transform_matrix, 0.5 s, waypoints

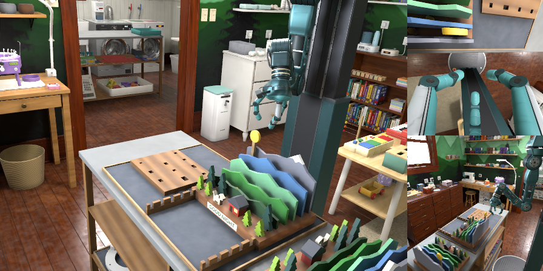R 277 92 241, -5 -22 -97, -46 -86 22, 50, tips 0 -33 153, 29 17 153, -29 17 152. Base. Camera 1149 875 645, -56 -74 -39, -81 58 6
matrix: 0.888 -0.458 -0.050 0.277 -0.457 -0.861 -0.223 0.092 0.059 0.221 -0.973 0.241; gripper: 0.050; thumb: 0.000 -0.033 0.153; index: 0.029 0.017 0.153; middle: -0.029 0.017 0.152
base: 0.000 0.000 0.000

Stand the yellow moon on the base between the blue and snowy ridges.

done
